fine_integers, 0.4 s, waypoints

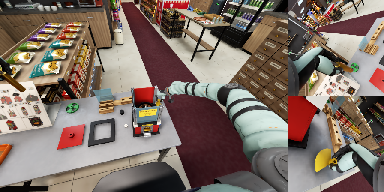R 577 -242 41, 0 0 -100, 69 72 0, 14, tips 13 26 104, 18 53 105, 3 53 105. L 500 399 432, 0 0 -100, -97 26 0, 12, tips 13 -25 105, 18 -52 105, 3 -48 105. Base. Head -12 45. Camera 108 -16 670, 64 -15 -75, -21 -98 2
57704,-24154,4070,11677,29106,-5,1407,1282,2591,10409,1781,5265,10519,297,5252,10524,50037,39909,43229,-19104,24931,50,1198,1295,-2543,10505,1802,-5181,10533,335,-4821,10489,0,0,0,-2084,7865

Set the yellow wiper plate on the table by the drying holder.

57509,-24112,2070,11610,29163,58,54,1350,3773,10067,1732,4569,10298,338,4802,10364,50075,39886,43238,-19172,24903,26,0,1423,-4067,10067,1685,-3937,10058,367,-4537,10314,1,-47,-1,-2058,7865
